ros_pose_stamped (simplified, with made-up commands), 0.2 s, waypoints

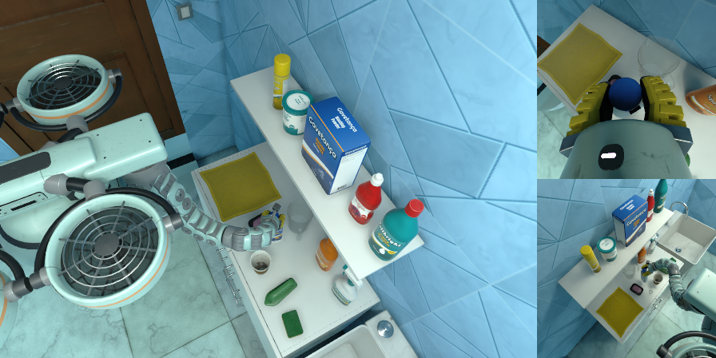R 608 -130 1118, 52 54 -67, 72 -69 1, 37. Camera 305 -642 2356, 25 47 -85, 89 -46 1
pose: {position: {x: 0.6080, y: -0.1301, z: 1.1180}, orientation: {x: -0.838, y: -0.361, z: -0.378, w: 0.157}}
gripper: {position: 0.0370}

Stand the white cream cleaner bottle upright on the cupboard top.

pose: {position: {x: 0.6080, y: -0.1431, z: 1.0850}, orientation: {x: -0.842, y: -0.358, z: -0.373, w: 0.153}}
gripper: {position: 0.0269}
